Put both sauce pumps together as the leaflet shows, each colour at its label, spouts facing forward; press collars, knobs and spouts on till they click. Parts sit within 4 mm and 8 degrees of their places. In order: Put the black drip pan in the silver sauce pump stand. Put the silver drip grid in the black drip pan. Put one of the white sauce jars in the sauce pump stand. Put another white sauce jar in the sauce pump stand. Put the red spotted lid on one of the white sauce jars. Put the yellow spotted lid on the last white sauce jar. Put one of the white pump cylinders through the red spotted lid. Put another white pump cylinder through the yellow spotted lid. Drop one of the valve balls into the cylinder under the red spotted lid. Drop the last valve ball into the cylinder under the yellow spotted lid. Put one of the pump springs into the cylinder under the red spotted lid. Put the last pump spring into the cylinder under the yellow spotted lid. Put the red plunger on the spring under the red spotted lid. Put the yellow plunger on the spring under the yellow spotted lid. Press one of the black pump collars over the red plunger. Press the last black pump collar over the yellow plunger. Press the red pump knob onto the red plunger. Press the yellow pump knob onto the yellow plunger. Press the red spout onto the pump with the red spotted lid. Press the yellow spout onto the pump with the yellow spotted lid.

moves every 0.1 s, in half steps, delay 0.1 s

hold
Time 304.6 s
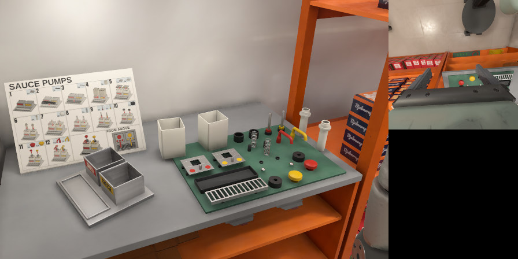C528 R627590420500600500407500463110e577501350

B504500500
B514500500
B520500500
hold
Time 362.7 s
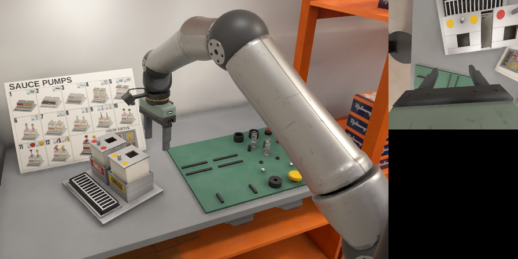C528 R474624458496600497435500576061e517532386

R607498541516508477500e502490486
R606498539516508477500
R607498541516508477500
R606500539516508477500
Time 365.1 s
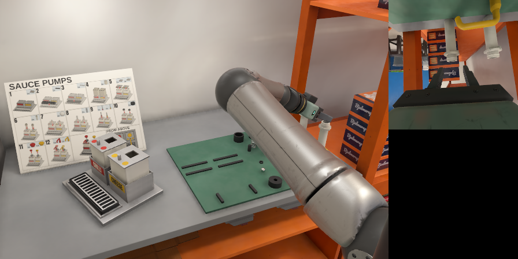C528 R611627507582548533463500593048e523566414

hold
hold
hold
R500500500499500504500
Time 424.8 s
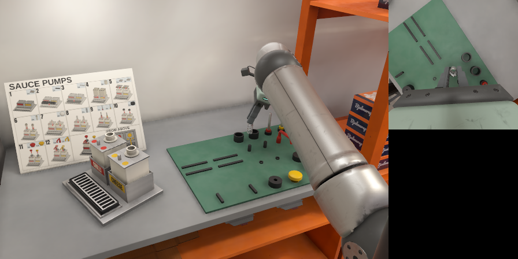C528 R544630507465594505513500599018e543558420

R427444456500496506500
R424452453501496504500
R420460452499496504500e457456451
R418464451498496506500e459464452
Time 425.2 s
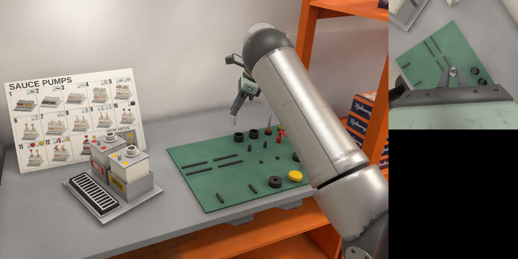C528 R528618497461592505511499599018e535544409

R416470451500496506500e464464449
R416472449500496506500e466464448
R415476446500496506500
R414482448500498506500
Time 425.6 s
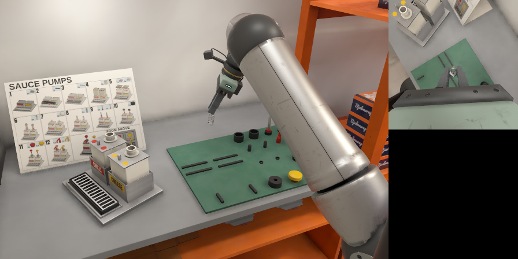C528 R509611485456590504508500600018e526536398

R414484448498498506500
R413486448499496504500
R413488446501496504500e473482453
R411492445500496506500e473486455
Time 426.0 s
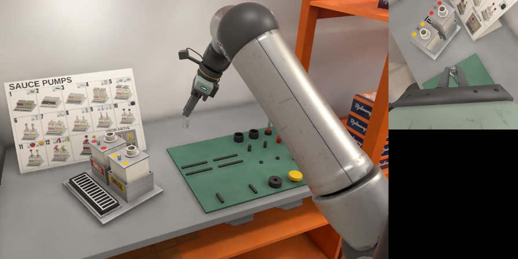C528 R490608474453588503506500600018e521530387

R413496448500496506500e478488459
R413498448500496506500e479492461
R413500446
R416506449499498504500
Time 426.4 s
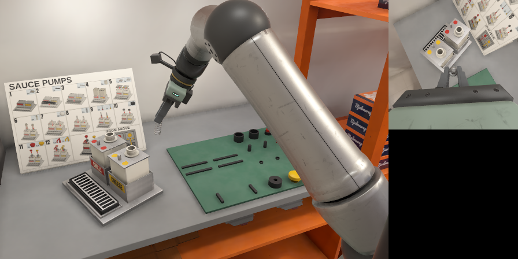C528 R470607462449586502503500600018e515527377

R427510456499498504500
R446512469
R466510479
R486506490
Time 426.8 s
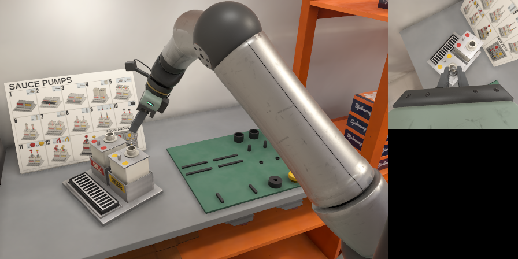C528 R455609453448585501502500600018e511527372

hold
hold
R499506502
R499512502502502501500
R499514502
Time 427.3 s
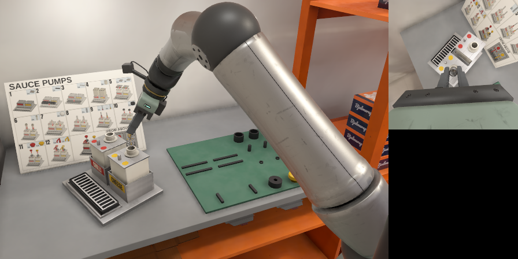C528 R454610452447585501502500600018e510527371

R501512498499500498500
R498510499498500491500
R494506500500500485500
R492506500501500482500
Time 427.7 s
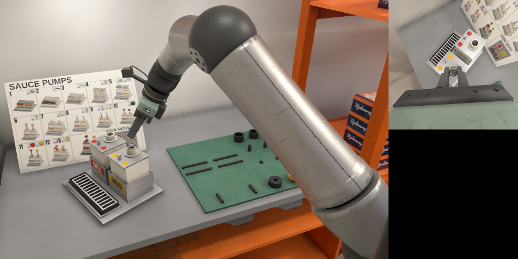C528 R454613452450586501503500600018e509529371

R494508500499500479500
R494508500499500481500
R496512501500500485500
R498522499e482518497
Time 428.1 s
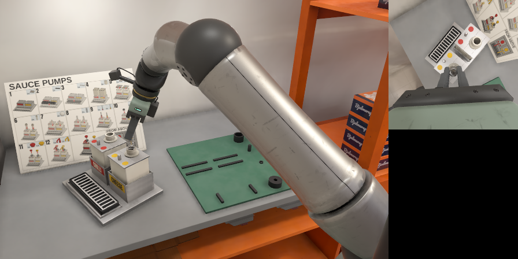C528 R453615452463593501503500600018e504533370

R500530500
R500530500
R500524500
R500514500
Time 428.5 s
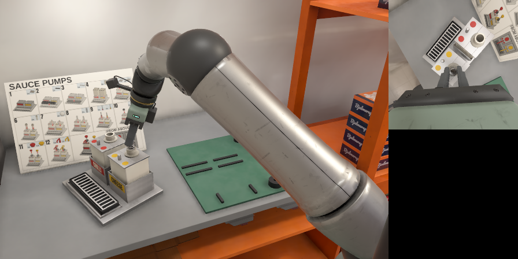C528 R452620452466594501503500600018e501536371

hold
hold
hold
R500500500500500500510
hold
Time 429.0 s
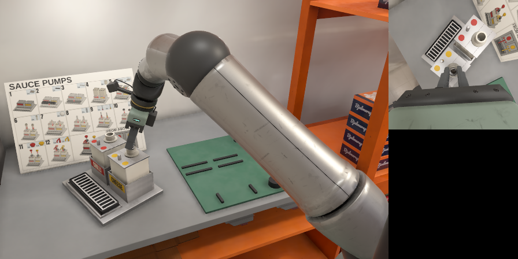C528 R452622452466594501503500600018e501537371

hold
hold
R500494500
R500482500
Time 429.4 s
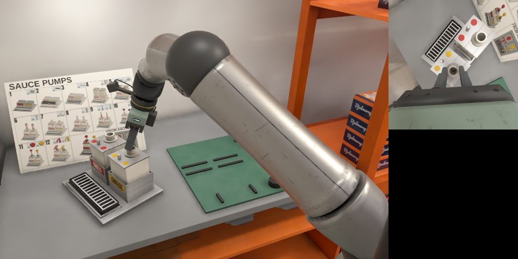C528 R452622452466594501503500600028e501537371

R514476510500504500500
R535478526499512502500
R557484542501518504503
R574490555501524504500
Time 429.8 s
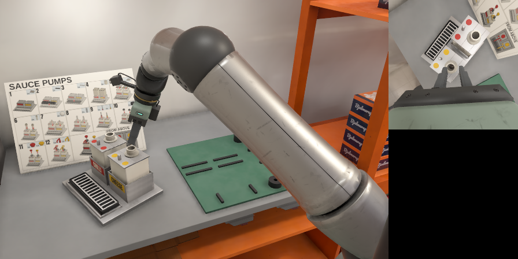C528 R456618455465594502507500600028e503535372

R585492562501528502500e520494526
R588496565501528502500e519500528
R587500563501526504500e522502533
R588500565501526504500
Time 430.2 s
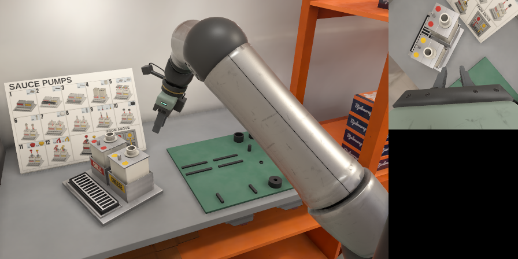C528 R474616468464593511527500596031e508533377

R588502565501528504500
R588504565501528502500
R588504565503528503500
R589504563503528503500e523516539
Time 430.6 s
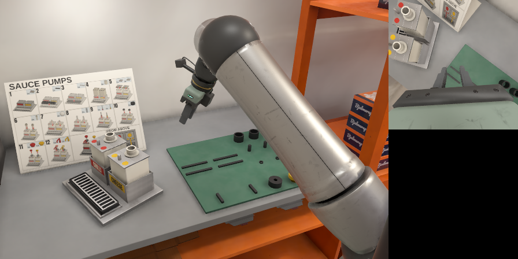C528 R494617483464591518547500589031e514534386

R589506563503526503500e522520543
R588508565503526503500e527522545
R590508565503526503500e531524546
R589510563503526503500e533526546
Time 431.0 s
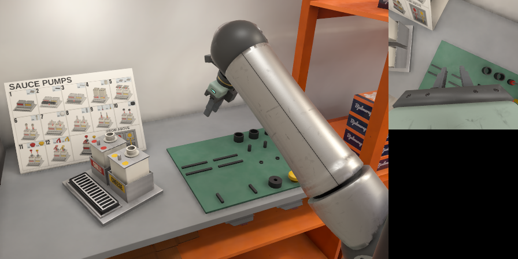C528 R514618497467590528564500577031e520539396

R589510563503526503500e535528547
R591512564503526503500e537532547
R589514563503526503500e539536548
R589516563504524501500e543540547
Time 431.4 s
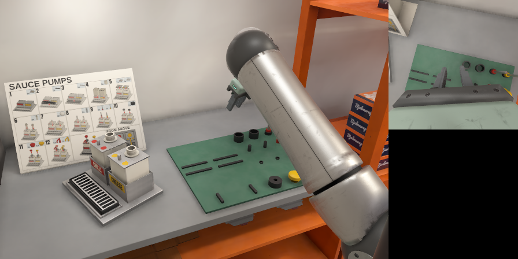C528 R534620512471589536578500562031e528545406

R589518563504524501500e548542546
R589520563504522501500e552546545
R585524560504520501500e555552544
R580530557504518501500e558556540
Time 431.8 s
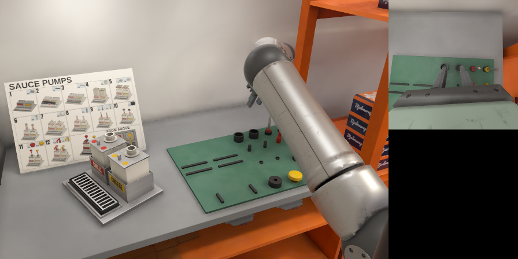C528 R554624526477588542588500547031e539555417

R564530546504514501500e551548532
R542526530e537536522
R521516514502502501500
hold
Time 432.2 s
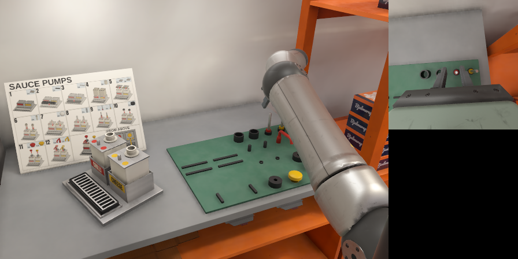C528 R568631536481587546592500538031e550566424

hold
hold
R499508502
R499516502
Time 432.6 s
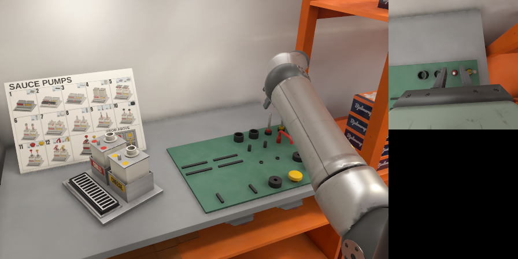C528 R569631536481587546593500538031e551567425

R499528502
R500534500500502500500
R502536501
R500534500
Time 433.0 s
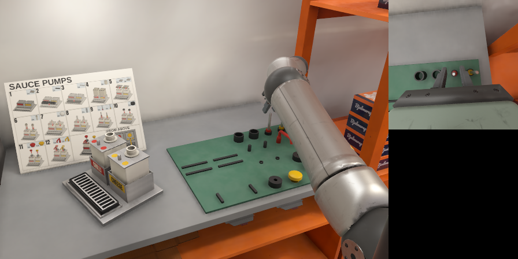C528 R569637537481587546593500537031e551569425

R500528500
R500518500
hold
R500502500
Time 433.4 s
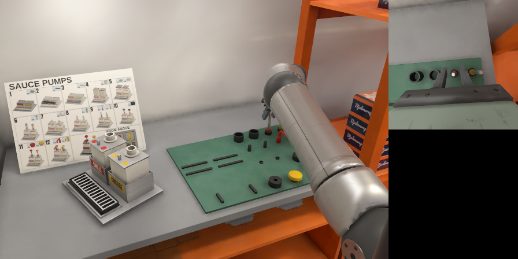C528 R569643537481587546593500537031e551572426

R500500500500500500469
hold
hold
hold
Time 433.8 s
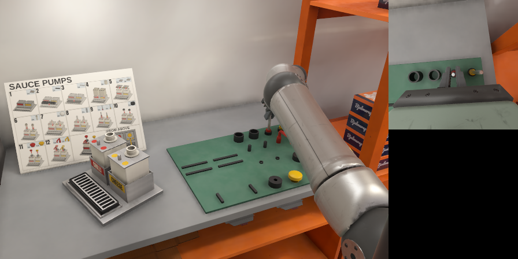C528 R569643537481587546593500537009e551572426

hold
hold
R500486500
R498466499
R488438493500496500500
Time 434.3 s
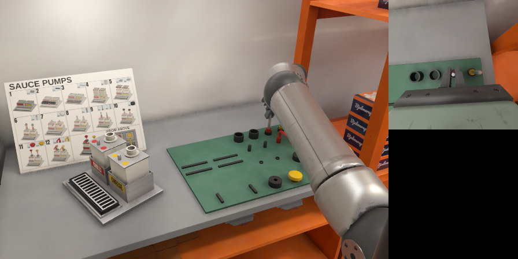C528 R569641537481587546593500537009e551571426

R471418486502494501500e477452484
R450418476502490501500e462446473
R430428469502484501500e455444467
R419440464503482503500
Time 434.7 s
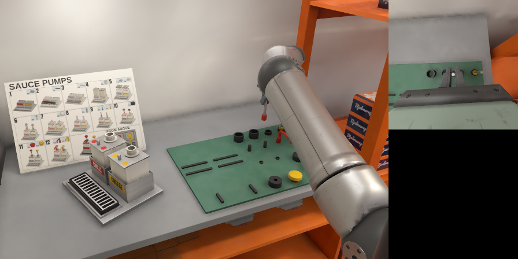C528 R561624533478586546590500543009e546561422

R411450460503482503500
R408458457503482503500
R406462456503480503500
R404468456501480502500e458466458
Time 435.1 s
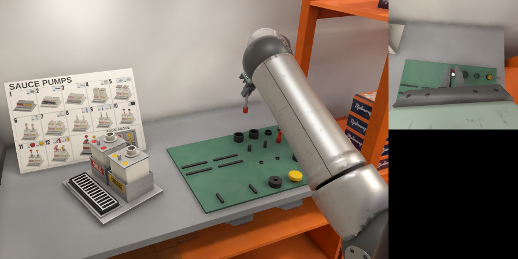C528 R541613524470584546583500555009e536549412

R403472453501480502500
R403476453503480503500
R405478454503480503500
R400482455503478503500e469478461
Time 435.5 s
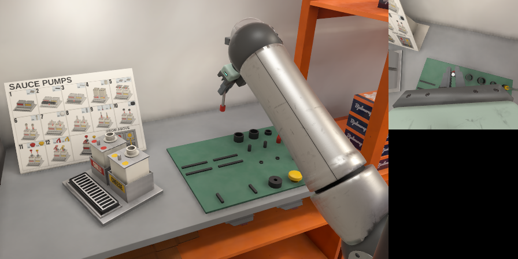C528 R519607513461582542574500568008e527540402

R400484455503480503500e469482463
R401484453503480503500e474482464
R401488451501480504500e476486467
R401490453501480504500e477490469
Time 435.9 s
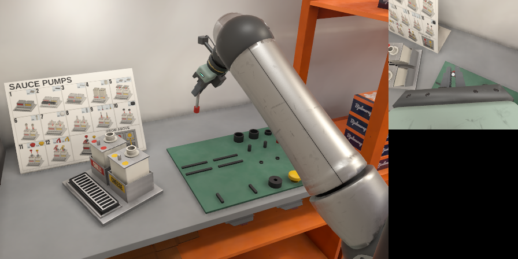C528 R497604503453580537562500579008e521536394

R401492453503480505500e479492472
R401492453503480505500e479494472
R401492451503480505500e478498475
R401496451501480504500
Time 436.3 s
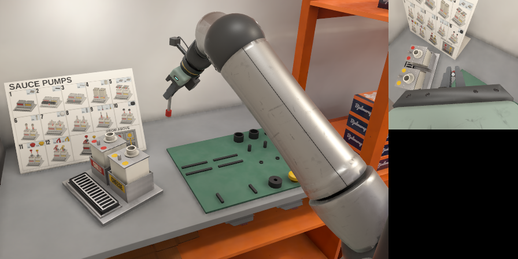C528 R474602492445578531549500587008e516534387

R401498453501482504500
R401500453501482504500
R403504451501482502500
R407508454503484503500e469516483
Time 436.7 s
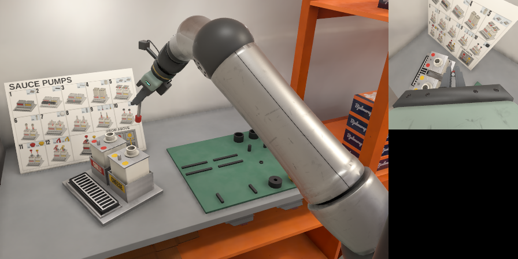C528 R452602481439576523536500593008e511535383

R414510458501488504500
R435510470501492504500
R463510482
R482506491500498500500
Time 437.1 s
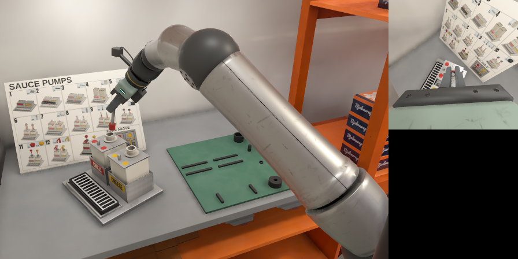C528 R436604473435574519528500596008e505538380

R495502497
hold
hold
R500506500
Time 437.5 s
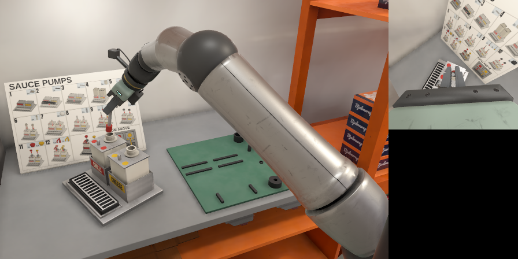C528 R434604472435574518528500596008e504539380

R500512500
R500514500
R500512500499500498500
R498508501498500493500
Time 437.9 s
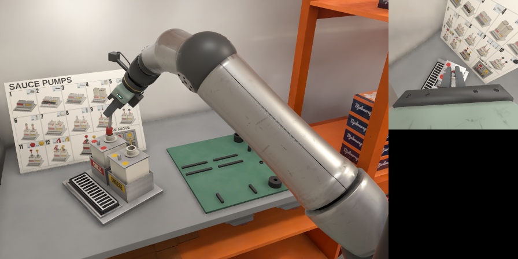C528 R434607472436574518528500596008e504539380

R493506502497500489500
R491506502496500484500
R489506503495500480500
R489506503494500482500
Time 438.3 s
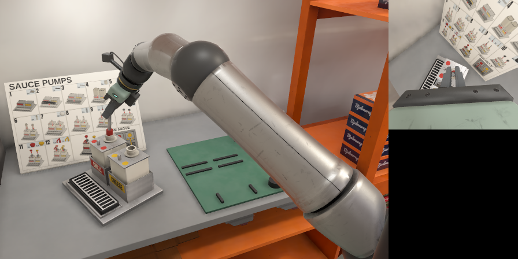C528 R433608473444581516527500596008e502543381

R493508504495500486500
R497516503498500491500
R498524499
R498524499
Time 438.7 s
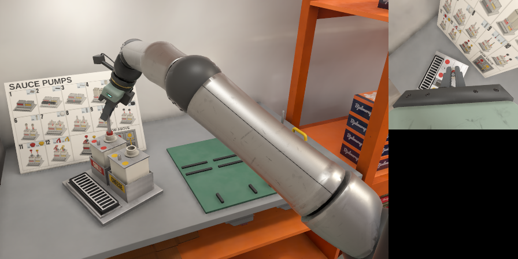C528 R432611473452587514528500596008e499550384

R500522500
R500514500
hold
hold
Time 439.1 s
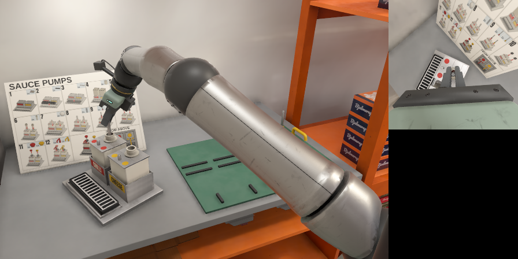C528 R432615473452586514528500596008e498551384

hold
hold
hold
hold
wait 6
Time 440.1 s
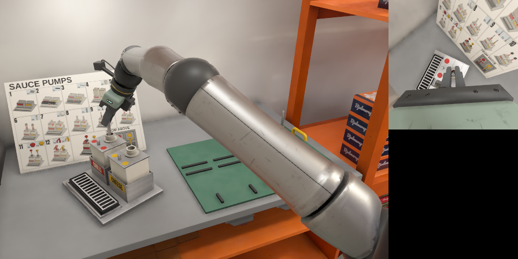C528 R432615473452587514528500596008e498551384

R500500500500500500512
hold
hold
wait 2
R500488500
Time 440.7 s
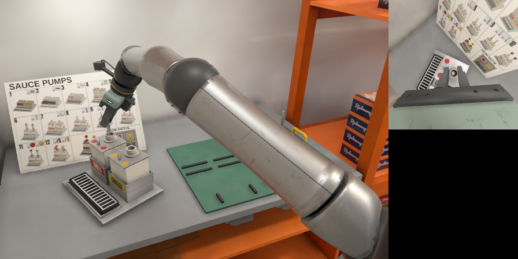C528 R432615473452587514528500596020e498551384

R500472500
R502460501
R507458504500502500500
R529466514500506500500e509486498
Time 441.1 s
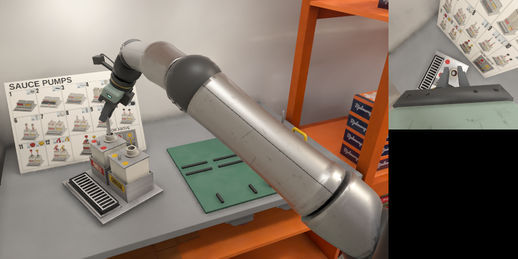C528 R432610473452587514528500596020e499549384

R555478525500510500510e513480497
R577488537499514502500e520474501
R592494543501518502500
R600498545501520502500
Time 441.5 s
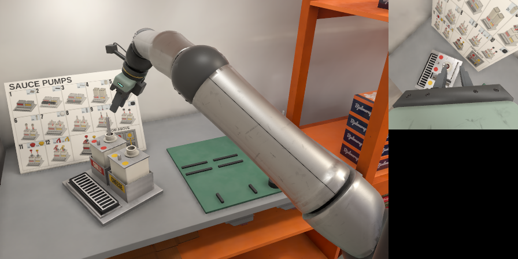C528 R443604478452586517535500594030e503545384

R598500545499518502500
R599502547500518500500
R599504547502518501500e523492516
R598504545502518501500
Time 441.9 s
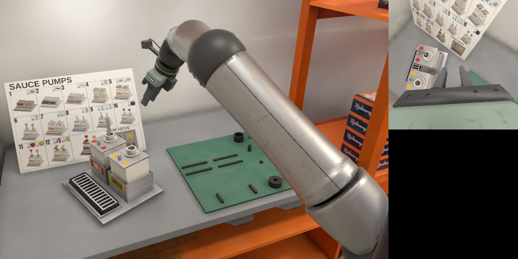C528 R465604489454585525548500588030e509539387

R598506545500518500500
R600506545499518502500
R600508545501518502500
R600510545502518501500e526506528
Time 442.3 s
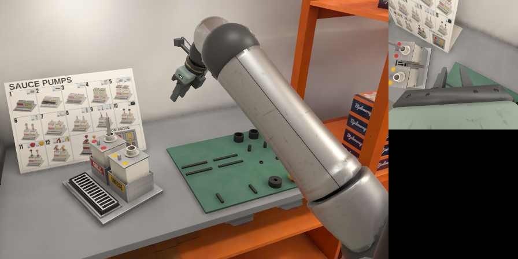C528 R487605499457585531560500580030e516538392

R598512545502518501500e525512531
R596512544502518501500e529512532
R600512545502518501500e532512535
R600514545502518501500
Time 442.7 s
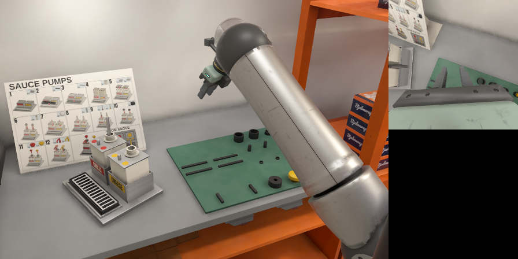C528 R509608509461584538570500571030e522540399

R600516545502518501500
R598516545500518500500
R596518544500516500500
R598520545502516501500e542532538
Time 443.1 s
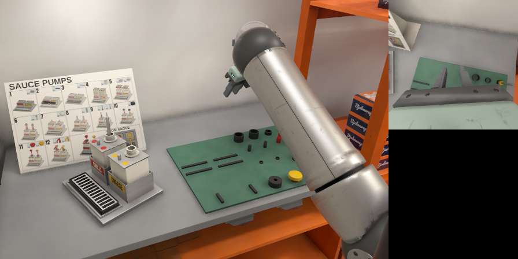C528 R532611519467584544580500561030e531544407

R598522543503518503500e544534539
R596524542502516501500e550536538
R596526542502516501500e554540539
R596532544502516501500e556546538
